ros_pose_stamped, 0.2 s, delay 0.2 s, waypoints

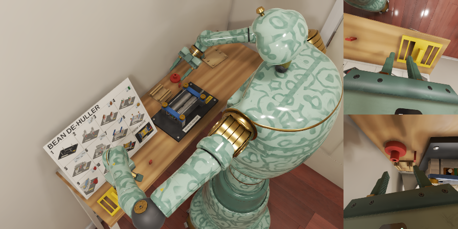R 519 -110 66, 19 75 -63, -96 1 -28, 62. L 321 456 69, -1 -1 -100, 1 100 -1, 31. Base. Camera -138 708 1286, 36 -42 -83, -76 -65 0
right_pose: {position: {x: 0.5194, y: -0.1103, z: 0.0664}, orientation: {x: -0.674, y: 0.602, z: 0.197, w: 0.381}}
right_gripper: {position: 0.0622}
left_pose: {position: {x: 0.3206, y: 0.4555, z: 0.0692}, orientation: {x: -0.004, y: -1.000, z: 0.005, w: 0.003}}
left_gripper: {position: 0.0314}
base: {forward: 0.0000, left: 0.0000, turn_left: 0.000}

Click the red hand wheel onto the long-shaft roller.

right_pose: {position: {x: 0.5323, y: -0.1146, z: 0.0567}, orientation: {x: -0.558, y: 0.676, z: 0.282, w: 0.390}}
left_pose: {position: {x: 0.3186, y: 0.4928, z: 0.0634}, orientation: {x: -0.018, y: -1.000, z: 0.002, w: 0.003}}
base: {forward: 0.0002, left: 0.0001, turn_left: 0.000}
